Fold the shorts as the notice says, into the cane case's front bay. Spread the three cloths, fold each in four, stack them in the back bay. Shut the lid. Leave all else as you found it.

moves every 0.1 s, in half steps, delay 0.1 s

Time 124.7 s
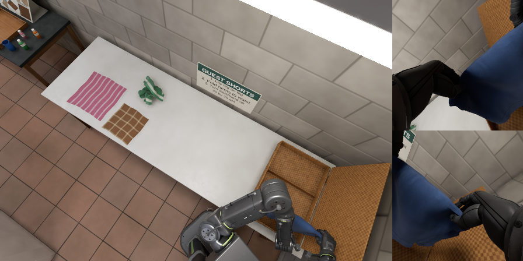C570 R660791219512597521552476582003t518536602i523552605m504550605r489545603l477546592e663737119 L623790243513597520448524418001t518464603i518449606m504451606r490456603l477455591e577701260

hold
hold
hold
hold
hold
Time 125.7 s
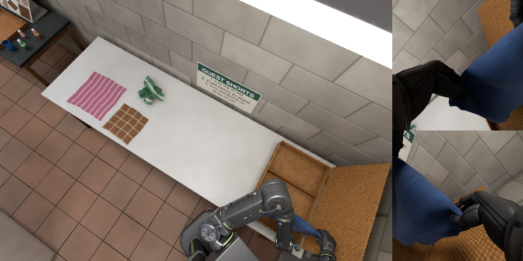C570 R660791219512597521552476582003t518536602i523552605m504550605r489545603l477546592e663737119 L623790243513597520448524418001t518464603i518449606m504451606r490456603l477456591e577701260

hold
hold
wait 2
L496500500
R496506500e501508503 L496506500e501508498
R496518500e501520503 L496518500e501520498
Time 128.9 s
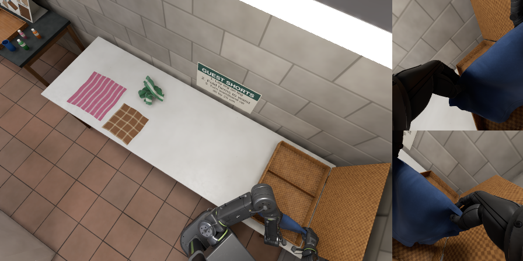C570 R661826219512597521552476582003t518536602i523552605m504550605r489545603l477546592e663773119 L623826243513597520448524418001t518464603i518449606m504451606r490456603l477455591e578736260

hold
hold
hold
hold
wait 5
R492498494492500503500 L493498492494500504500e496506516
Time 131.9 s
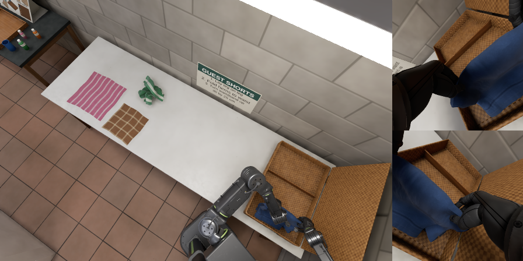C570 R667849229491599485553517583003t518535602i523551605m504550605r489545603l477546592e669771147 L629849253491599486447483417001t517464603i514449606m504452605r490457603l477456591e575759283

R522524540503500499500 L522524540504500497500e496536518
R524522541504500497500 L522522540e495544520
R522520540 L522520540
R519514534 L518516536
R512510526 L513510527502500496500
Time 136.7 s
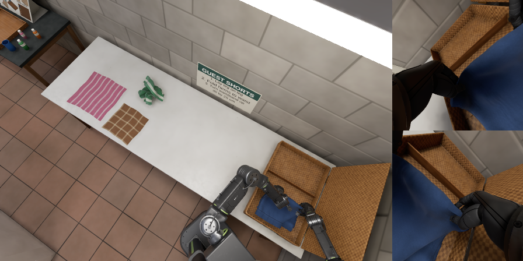C570 R680864249492599487553515584003t517535603i523551605m504550605r490544603l477546592e668780168 L642864273493599488447486416001t517464603i514449606m504452605r490457603l477456591e575776288

R517532533 L518532536e504542500
R517534533 L516534535e506536496
R517532533 L519530534
R518532531 L518532531e504550496
R518532531 L518532531e502554496
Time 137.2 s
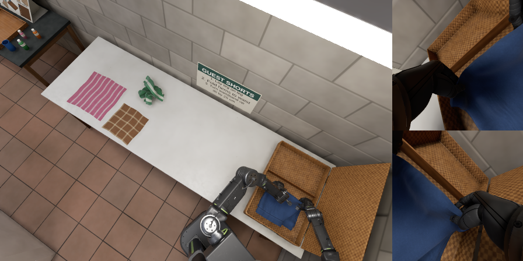C570 R684871257492599487553515584003t517535603i523551605m504550605r490544603l477546592e666787176 L647871281493599488447486417001t517464603i514449606m504452605r490457603l477456591e575784289

R518532531 L518534531e501558494
R516536530 L517534533e503554490
R518534531 L518534531e507548486
R516534530 L516536530
R517534529 L517536529
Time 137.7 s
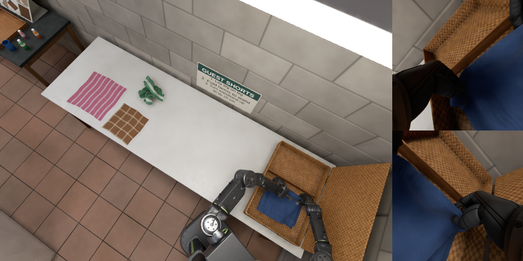C570 R689879264492599487553515584003t517535603i523551605m504550605r490544603l477546592e661796185 L651879288492599488447486416001t517464603i514449606m504452605r490457603l477456591e575795287

R517532529 L514534529
R513528522 L513528524
R508522515 L509520518t500473484
R501512507t499517491i494487495m500495497r499504500l499504500 L504510509t499483491i503515494m500504497r500496500l499495501
Rt497498499i495500499m499504499r499512500l498510501 L501502503t497503499i503501498m500494499r500491500l499489501
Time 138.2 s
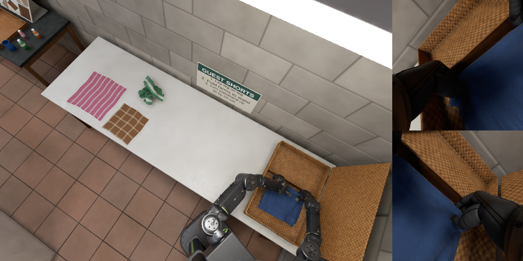C570 R693886270492599487553515584003t517535603i523551605m504550605r490544603l477546592e652807195 L655886293493599488447486417001t517464603i514449606m504452605r490457603l477456591e578802283

R496496498t496484502i496508500m499511500r500515500l499516500 Lt496517501i502491499m500489500r500483500l500483500
Rt497482502i498510500m500511500r501510499l500511500 L498496499t495519501i501489499m500488500r500485500
R497492496t498482501i499510500m500508500r500507499l501507499 L498494499t496518501i501489500r500490499l501492499
Rt499493500i499504500m500503500l501504499 Lt498508500i500496500l501495500
R496492496t500499500i500501500r500503500 L496494498t500501500m500499500
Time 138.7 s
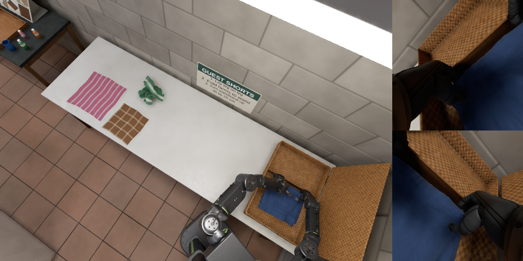C570 R693886270493599487553515584033t512516604i518562605m503561605r489560602l476561592e650808196 L655886294493599488447486416033t512484604i518437605m504439605r490439602l476439592e578802283

Ri500499500 Li500502500
R496494496 L498494499
R495494497
hold
R496494496 L497496496
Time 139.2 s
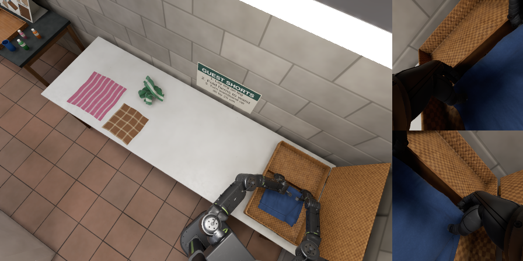C570 R693885270493599487553514584033t512517604i517562605m503562605r490562602l477563591e651808196 L655885294493599488447486416032t513483604i518439605m504438605r489438602l477436592e578802283

hold
hold
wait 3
R496496496
R494494495
hold
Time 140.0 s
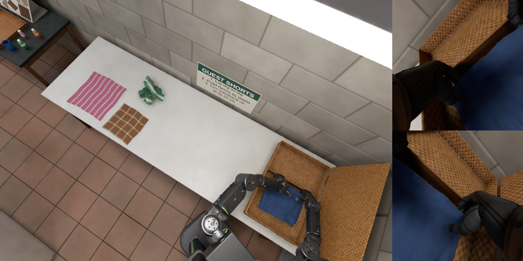C570 R693885270493599487553514584032t512517604i517562605m503562605r490562602l477563591e651807195 L655885294493599488447486416032t513483604i518439605m504438605r489438602l477436592e578802283

hold
hold
hold
R499480502507500495500t500499500i500501500m500501500r500501500l500501500 L497480501505500498500t500501500i500499500m500499500r500499500l500499500
R501462507513500491500t500497500i500503500m500502500r500503500l500503500 L498462504509500496500t500503500i500497500m500498500r500497500l500498500
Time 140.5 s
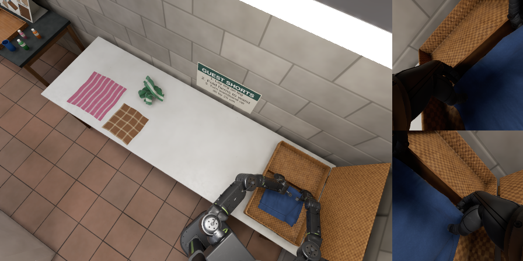C570 R693885270493599488553514584033t512517604i517562605m503562605r490562602l477563591e652807195 L655885294493599488447486416032t513483604i518439605m504438605r489438602l477436592e578802283

R503440508519500489500m500502500 L496442504513500493500l500498500
R499430502519500489500m500502500l500503500e538440468 L492432503513502493500m500498500r500497500l500498500
R490426493513500491500r500501500e536430464 L479426501510504494500
R479426483t500499500i500501500m500502500r500501500e531428464 L469426500507506495500t500502500i500499500m500498500l500498500e470440534
R470428474503500499500r500501500e529432461 L454428497504506497500e459444538
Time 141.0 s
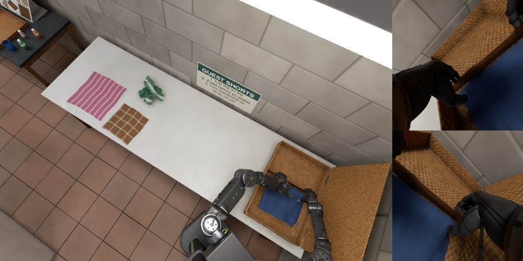C570 R693872271501600499553500584038t512514604i518565605m503565605r490565602l477567591e659796188 L654872295498600496445496416038t513486604i518436605m504435605r489435602l477433592e575794288

R465430467t500498500i500502500r500502500l500501500 L444430496504506497500i500498500r500499500e451444540
R460434460i500501500 L436434493503508499500m500499500
R457438456i500501500m500501500l500501500 L431438490503508499500t500501500r500499500l500499500
R458442454499502502500 L431444490502508501500
R461446454496504503500 L432450488500508500500
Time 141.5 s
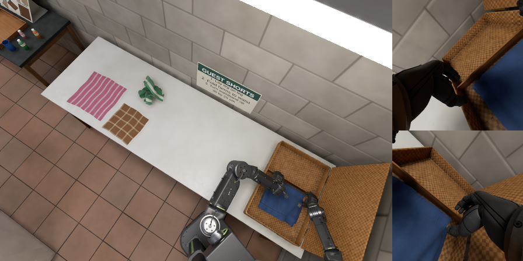C570 R686858264501600500554499584041t512512604i518566605m503566605r490567602l477568591e665781178 L641857294500600499441499419041t512487604i518434605m504434605r489434602l477432592e563781297

R461452452496506504500 L435454488499510502500
R463456448494508504500i500501500r500501500l500501500e506460461 L435456483496512503500i500499500m500499500r500499500e440468522
R461458445494510504500 L434458480496512504500e443466516
R458460441494512504500 L431460477495512506500e445468513
R455462437494512504500 L429462476495512506500e437474513
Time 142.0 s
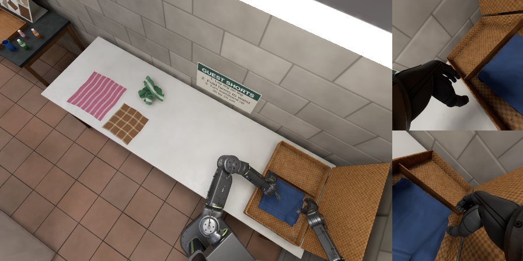C570 R678848253499600498558502581042t512512604i518567605m503567605r490568602l476569592e668772167 L627848291499600498435498424042t512488604i518433605m504433605r489433602l477431592e550774303

R454464435496512504500t500499500m500501500 L427464472495512506500t500501500l500499500e437478511
R454468430494512504500 L426468470495512506500e435482510
R454472430493512505500 L426472470495512506500e439486505
R461478438494510504500 L436480472496510504500e446490505
R470486452496506504500 L451486478496508503500
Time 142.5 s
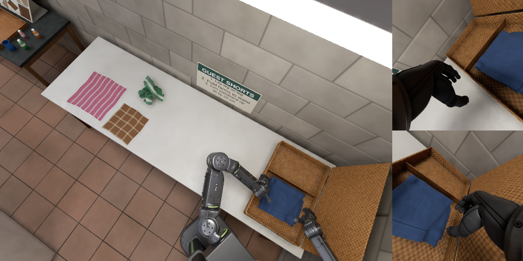C570 R668840239496600495565507575043t512511604i518567605m503568605r490568602l476569592e668766156 L612840285495600495428493431043t512489604i518433605m504433605r489433602l477430592e535769305

R483492471496504503500 L471492486
hold
hold
hold
L498500499
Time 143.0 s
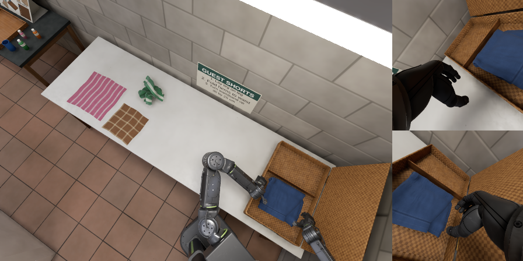C570 R665839235494600493567509574044t512511604i518567605m503568605r490568602l476569592e668765151 L607839283494600494427492432043t512489604i518433605m504433605r489433602l477430592e530768306

hold
hold
hold
R500500500 L499500497
hold
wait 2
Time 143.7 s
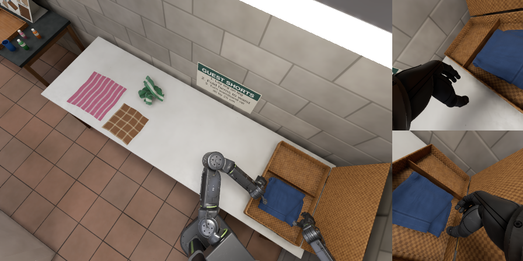C570 R665839235494600493567509574044t512511604i518567605m503568605r490568602l476569592e668765151 L607839283494600494427492432043t512489604i518433605m504433605r489433602l477430592e530768306

hold
B500502500
B499506500
B499510501
B499514501
B499518502
B498522502
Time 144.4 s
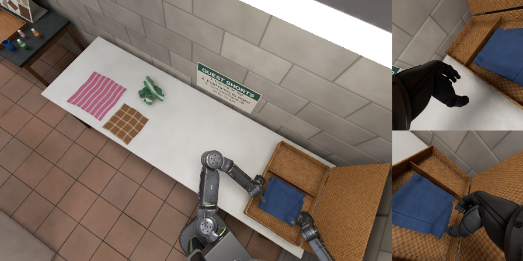C570 R663839237494600493567509574044t512511604i518567605m503568605r490568602l476569592e665765154 L604839285494600494427492432043t512489604i518433605m504433605r489433602l477430592e527768308

B497526502
B497530502
B497534503
B497538503
B496541503
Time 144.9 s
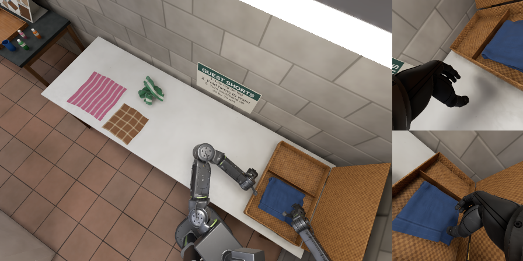C570 R652839248494600493566509574044t512511604i518567605m503568605r490568602l476569592e655765165 L593839296494600494427492432043t512489604i518433605m504433605r489433602l477430592e515768318

B496545504
B496548504
B495551504
B495554504
B495557505
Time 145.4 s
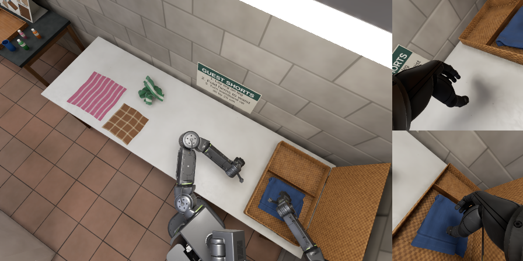C570 R633839266494600493565509575044t512511604i518567605m503568605r490568602l476569592e638765183 L574839313494600494428491431043t512489604i518433605m504433605r489433602l477430592e496768334

B495559505
B494562505
B494564505
B493566505
B493568506
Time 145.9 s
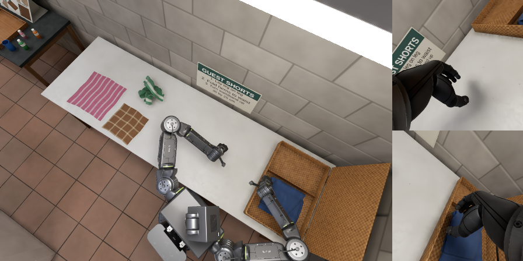C570 R609839290495600493564509576044t512511604i518567605m503568605r490568602l476569592e615765207 L549839336494600494430491430043t512489604i518433605m504433605r489433602l477430592e471768356

B493570506
B494571506
B494572506
B493573506
B493574506
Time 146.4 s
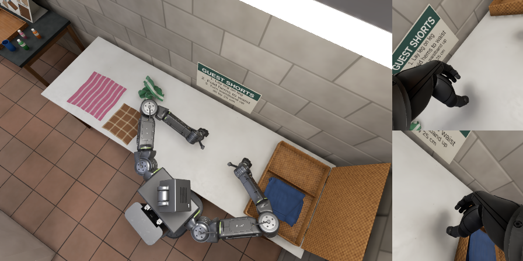C570 R580839317495600493562509578044t512511604i518567605m503568605r490568602l476569592e588765234 L519839362494600494431492428043t512489604i518433605m504433605r489433602l477430592e440768380

B493574506
B493574506
B493574506
B493574506
B493574506
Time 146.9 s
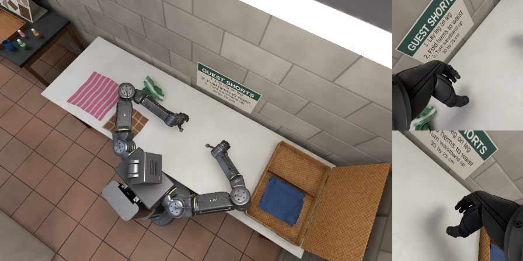C570 R548839345495600493561509579044t512511604i518567605m503568605r490568602l476569592e558765262 L486839388494600494433492427043t512489604i518433605m504433605r489433602l477430592e407768404

B493573506
B493572506
B493571506
B494570505
B494568505
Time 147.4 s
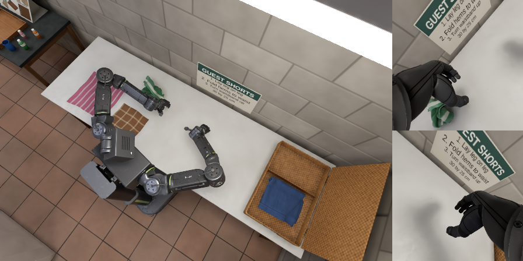C570 R516839372495600492559509580044t512511604i518567605m503568605r490568602l476569592e528765289 L454839414495600493434492425043t512489604i518433605m504433605r489433602l477430592e374768428

B494566505
B494564505
B494562505
B494559505
B495557505
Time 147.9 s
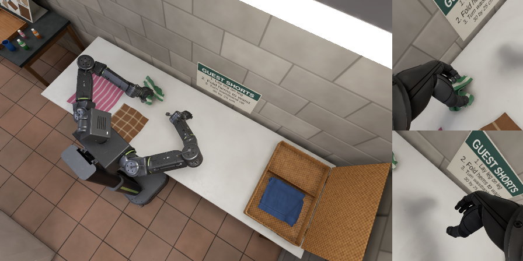C570 R488839395495600492557509581044t512511604i518567605m503568605r490568602l476569592e501765313 L424839436495600493436491424043t512489604i518433605m504433605r489433602l477430592e345768449

B495554505
B495551504
B495548504
B496544503
B497541503
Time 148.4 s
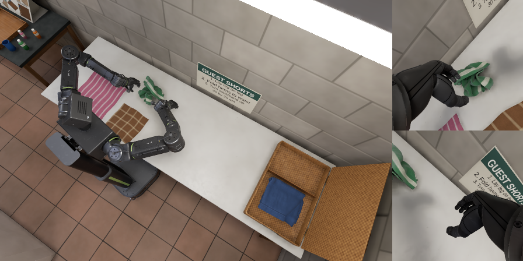C570 R464839414495600492556509582044t512511604i518567605m503568605r490568602l476569592e479765332 L399840454495600493437491423043t512489604i518433605m504433605r489433602l477430592e320768465

B497538503
B497534503
B497530503
B497526503
B498522502
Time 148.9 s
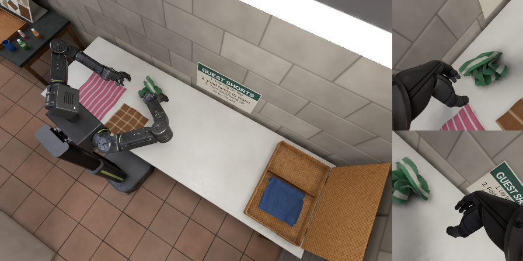C570 R447839425496600493555509583044t512511604i518567605m503568605r490568602l476569592e463765345 L383839464495600494438492422043t512489604i518433605m504433605r489433602l477430592e303768476

B499518501
B499514501
B499510500
B499505500
hold
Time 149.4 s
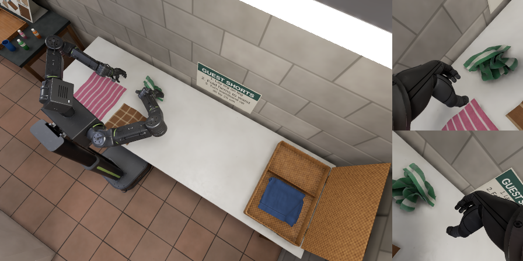C570 R440839433496600492555509583044t512511604i518567605m503568605r490568602l476569592e456765350 L375840471495600493438491422043t512489604i518433605m504433605r489433602l477430592e295768481

hold
hold
hold
hold
R493508510501502498500m500499500 L512506513501502498500
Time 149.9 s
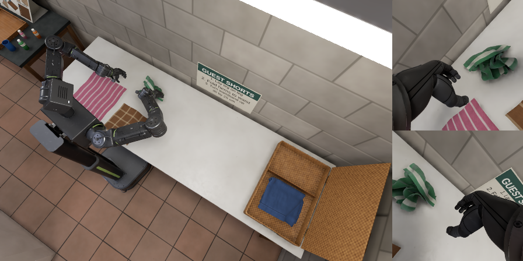C570 R440839432495600492555509583044t512511604i518567605m503568605r490568602l476569592e456765351 L375840471495600493438491422043t512489604i518433605m504433605r489433602l477430592e295768481

R491522522504504497500t501501500m501500500r500499500l500499500 L530516530504506497500t500499500r500501500l500501500
R488540538506504496500t501505500i500497500m500499500 L549530549504508496500t501495500i500502500m500501500
R488552550506506496500t500502500i500498500m500498500r500498500l500498500 L559540561504512496500t500498500m500502500r500502500
R488560552506506496500t500505500i500497500 L562550564505512494500t500496500m500501500l500502500e547524505
R488564550507508495500t500501500m500498500r500498500l500498500 L560554563508512493500t500492499i500504500m500503500r500502500l500502500
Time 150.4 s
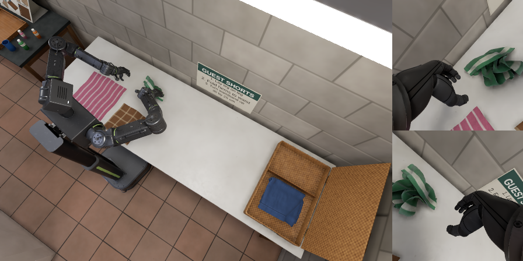C570 R438845438497600495557506582039t513514604i518565605m503567605r490567602l476568591e455768358 L382844478496600495435494424039t513486604i518434605m504433605r489434602l477431592e300771482

R490568547509508496500t500503500i500498500 L554558558508512493500t500499500i500500501m499500500
R494570544510508494500t500499500m500498500r500498500l500498500e482552558 L549560554508512493500t500496500i500503500m500502500r500502500l500502500
R499574542509508496500e480554553 L544566551508512493500t500503501i500501500
R503576539507508495500t499500500i500499500m500498500r500498500e479556550 L540568549508514493500t500502501m500502500r500502500
R509578536507508495500t500505500i500498500m500499500e479564541 L536572545508514493500m500502500l500501500e527536500
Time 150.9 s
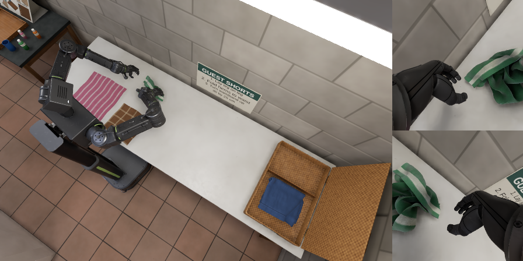C570 R437860449500600500561500579035t513515604i518563605m503564605r490564602l476565591e452779371 L394857491500600500428500431032t513482604i518437605m503436605r489436602l477434592e310778482

R513578533507506495500t500501500i500499500m500499500e478564536 L530572542505512494500e538552495
R516582530506504496500e475566532 L526578538e539560493
R517584529e473564531 L522582533e542562487
R515572523 L517574524
R512556517 L510556516503500499500
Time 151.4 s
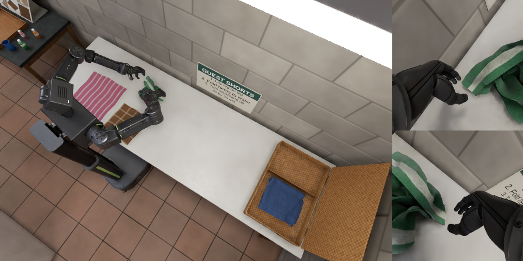C570 R440878457503600503565496576033t512517604i518562605m503562605r490563602l476565591e447792379 L401873500503600502423504436034t512484605i518437605m503438605r489437602l477435592e318790481

R507532508 L505532507
hold
L498502499
hold
hold
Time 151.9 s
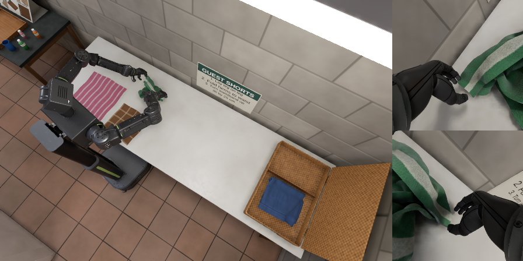C570 R441885460503600504565495576033t512516604i518562605m503562605r490563602l476565591e444798381 L403881503504600503423505436034t512484605i518437605m503438605r489437602l477435592e321795480

hold
hold
R499502497l501499500 L499506497501496498500i500501500
R497508496501498498500t500501500r500499500 L498514495502494496500t500499499i500499500l500501500
R496514498m500499500 L498526495502490496500i500501500
R496520498500496500500m500499500l500499500 L498532495504486496500t500499500i500499500r500501500
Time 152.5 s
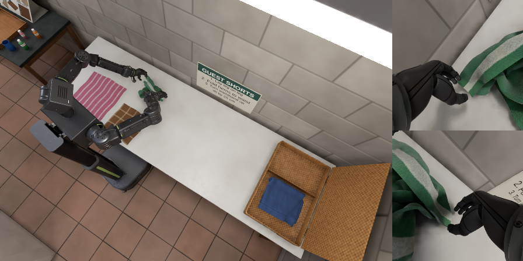C570 R442886460504600504564495576033t512517604i518562605m503562605r490562602l477564591e444799381 L403883503505600504424506435033t512483604i518437605m503438605r489437602l476436592e321797479

R496524498500496500500i500499500 L498536495504484496500t500495500i500502500m500501500
R496524498 L498536495504484496500t500499500i500501500
R497526496 L498536495504488497500t500496499i500503500m500501500
R497526496502498501500 L500534496504492497500t500502500i500501500
R499522497 L499528497
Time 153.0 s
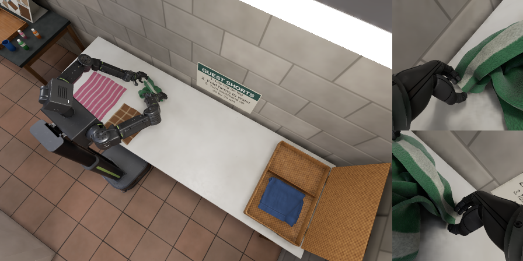C570 R441892459504600504563495578032t512517604i517561605m503561605r490562602l477564591e443802382 L403891502507600507432510427028t513480604i518439605m503439605r489438602l476436592e322805477

R499516497e492510507 L498522499i500499500
R499510497
hold
R499506497498500499500
L498504499
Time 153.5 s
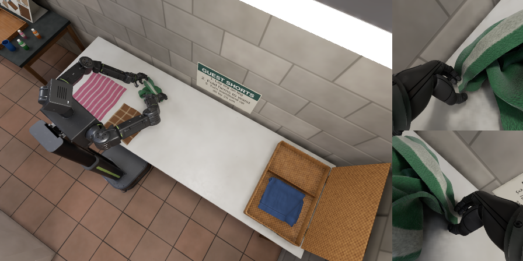C570 R441894460504600506562493578032t512517604i517561605m503562605r490562602l477564591e442804382 L403894502507599508433511427031t512482604i518439605m503439605r489438602l476436592e323808476

Le507496499
Lm500500501
Li499499501
hold
Rt500502500i500498500m500498500r500498500l500498500 Lt500499500i500501500m500501500r500502500l500502500
R501506498t500505499m500499500r500494500l500494500 L500504500t500496500i500502500m500502500r500507500l500507500
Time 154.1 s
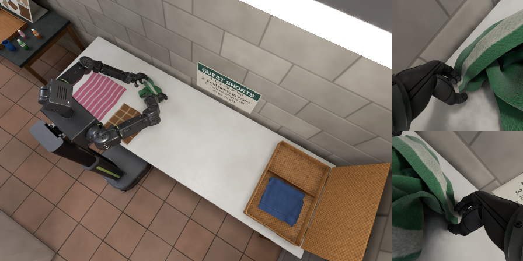C570 R441894460504600505562493578032t512517604i517561605m503561605r490562602l477564591e442804382 L403894502507599508433511427030t512482604i517439606m503439606r489438602l476436592e323808476

R502504501t500502500m500498500r500498500l500498500 L500502500500500500500t501491499i500505499m500503499
R502504501500500500500t500504500i500498500r500496500l500496500 L502502501t501485496i500508498m500505498
Rt501513497i500493499m500496499r500497500l500497500 L502502501501500498500t502480493i500512497m500507498r500503500l501503500
R501504498t502524492i500488497m500493498r500496500l500496500 L502502501503500499500m500506499l501503500
R501504498500500500500t503526489i500486496m500492497r500497500l500497500 L500502500503500499500t501490496i499508498m500504499r500502500
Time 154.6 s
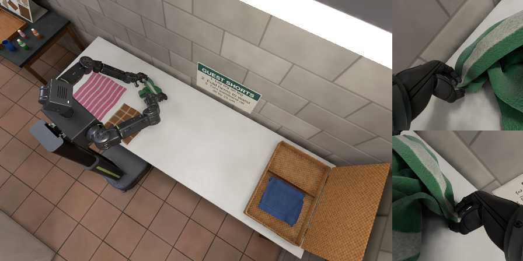C570 R441894460504600506562493578022t513524604i517558605m503559605r490557602l477558592e441804382 L403894503508599509433512427010t514468601i518446604m504444604r489445602l477443592e323808476

R501502498t502516493m500493498r500497500l500497500 L500502500503500499500t500496500m500504500r500503500l500503500
R502500501501500498500t501508497i500493498m500495499r500497500l500497500 L500502500504500497500t500497500i500505499
R502500501501500498500t501507498r500497500l500497500 Lm500504500r500503500l500503500
R501502503t500506498i499492498r500497500l500497500 L499502502502500496500i500505499r500503500l500503500
R502502501503500499500m500496499 L501502503504500497500
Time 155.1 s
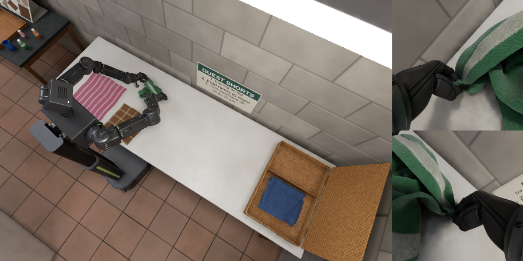C570 R442894461505600506562492578001t514538600i518552603m503553604r490552602l477553592e441805382 L404894503510599511433515427002t515463600i517449604m503448604r489449602l477447592e323809476

R502502501t500505499i499493499r500498500l500498500 L501502503504500497500t499498500i500504499
R502502501501500498500t500504500i500494499 Lt499499500r500501500l500501500
R502502501501500498500t500502500m500497500r500498500l500498500 Lt499500501i500503500
Rt500501500i500496499r500498500 Lt499501501i500502500m500502500r500501500l500501500
Rt500503499i500495499m500498500r500498500l500498500 Lt499498500i500503500m500503500
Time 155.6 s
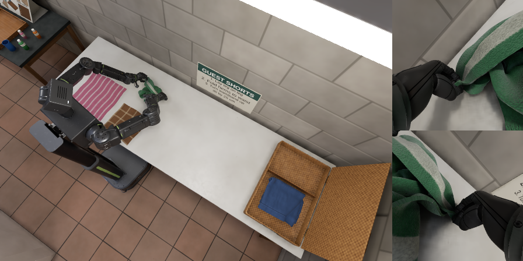C570 R442894461506600508562490578001t514537601i517550604m503550604r490549602l476550592e441805382 L404894504511599513434517427002t514464601i517450604m503449604r489452602l477450592e323810475

Rt501513494i500490497m501495498 Lt501487494i500509497m500506498r500501500l500502500
Rt503522488i500485494m501493497r500499500 Lt503477488i499514494m500508497r500502500
R499502497m501493497 Lt503477487i499515494m500508497
Rt503522488r500499500l501499500 Ll500501500
Rt502522488i498484494m500493498r500499500 Lt503479488i500516493m501505498r500502500l500502500
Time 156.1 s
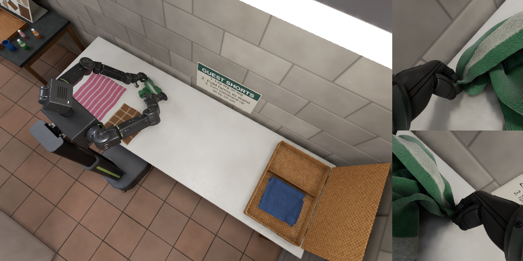C570 R442894461506599508562490578000t515537601i519550605m504548604r490547602l476548592e441805382 L404894504512599513434517427000t514462601i516451604m503454603r489454602l477452592e323810475

Rt502522487r500499500l500499500 Lt503479488m501505498
Rt502523487i497483493m500492497r500498500l500498500 L498502499i501517493
Rm500492497 Lt503479488r500501500l500501500
Lm500505498r500501500
Rt503523487i497482493r500499500l500499500 Ll500501500
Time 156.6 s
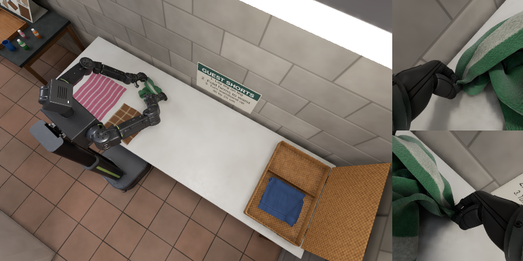C570 R442894461506599508562490578000t514538601i520550605m504547604r490545602l477546592e441805382 L404894504511599513434517427000t514461601i516451604m504456603r489456602l477454592e323810475

Rr500499500 Lr500501500
R501500498m501492496l500499500 L501500498t502479488i500518493
R501490498t503524486i498481492r500499500 L501488498l500501500
R501474498l500499500 L499474497t502479487m501504498r500501500
R499454497m500491496 L499454497t501478487i497519492m501504499l500501500
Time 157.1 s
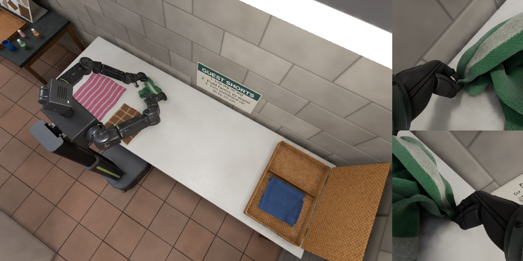C570 R442893461506600508562490578000t512538601i515550605m504547605r490543602l477545592e441805382 L404893504511599513434517427000t516459601i519451605m503458602r489457602l476455592e322810476

R499438497501500498500e516458495 L497438496501502498500i497519492r500501500
R497430496504502496500e517456493 L497430496504502496500r500501500l500501500
R500428496509504491500e516460490 L496428496505504494500t500478487m500503499r500502500l501502500e477460515
R502430496512506490500r500499500e515466487 L495428497508504493500i499521491e475462514
R503430499514506489500t505524486e513468487 L493430496508506493500e473462513
